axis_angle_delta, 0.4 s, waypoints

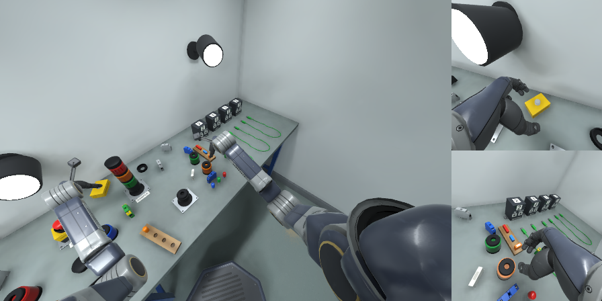R 628 -77 948, 13 29 -95, 94 -35 2, 28, tips 15 26 124, 24 68 125, 7 68 125, -10 40 66, -21 39 59. L 581 474 936, 53 -12 -84, -27 -96 -3, 74, tips 15 -2 124, 24 -91 126, 6 -91 125, -10 -41 66, -22 -40 59. Base. Camera 111 -19 1517, 66 -17 -73, -25 -97 0

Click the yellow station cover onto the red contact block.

right position: 0.0 0.0 0.0; rotation: 0.93 0.36 0.11 0.1; gripper: 2.7; thumb: 0.0 0.0 0.0; index: 0.0 0.0 -0.1; middle: 0.0 0.0 0.0; ring: 0.0 0.0 0.0; little: 0.0 0.0 0.0
left position: 5.4 3.4 -4.5; rotation: -0.18 -0.01 0.98 14.0; thumb: 0.0 0.0 0.0; index: 0.0 0.0 0.0; middle: 0.0 0.0 0.0; ring: 0.0 0.0 0.0; little: 0.0 0.0 0.0
base: 0.0 0.0 0.0
